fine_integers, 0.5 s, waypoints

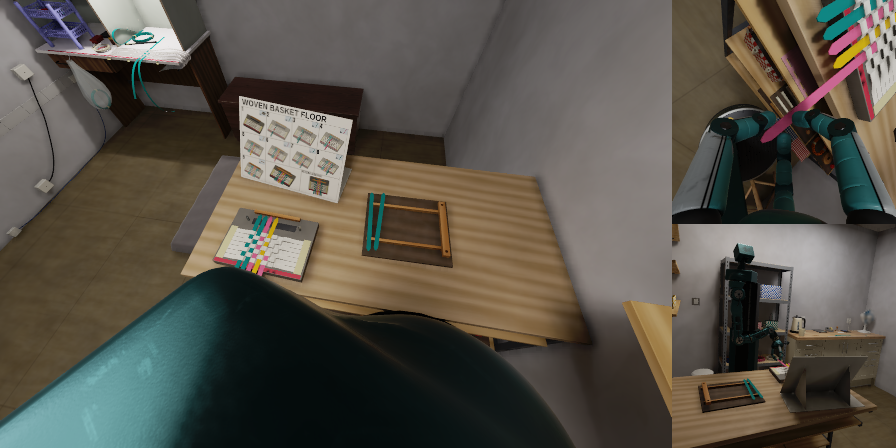R -19 331 36, 44 27 -86, 82 -51 26, 23, tips 0 -20 153, 17 10 152, -17 10 152. Base. Head 44 58. Camera 79 48 766, 38 37 -85, 70 -71 0
-1901,33070,3617,-25967,-15517,-8359,2273,0,-1992,15256,1721,993,15234,-1663,960,15196,0,0,0,7757,10157

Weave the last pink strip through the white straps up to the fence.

-1972,33001,3308,-25967,-15520,-8360,1316,0,-1494,15258,1315,790,15245,-1269,763,15232,28,-7,1,7749,10154
